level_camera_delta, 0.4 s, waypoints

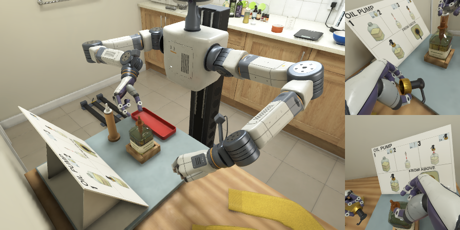R -144 473 636, 51 58 -63, -78 1 -63, 20, tips 15 23 125, 15 71 125, 6 43 74, -10 40 66, -22 39 60. L 34 568 447, -17 92 36, 97 9 22, 21, tips 15 -21 124, 16 -70 125, 6 -45 63, -10 -43 56, -22 -42 51. Base. Camera 678, 0 61 79, 100 1 0

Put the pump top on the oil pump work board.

R500501500500500502499t500500500i499500500m500500500r500500499l501500499 L480515535542468492485t501483496i502516495m500500500r500500500l500500500 B500499500
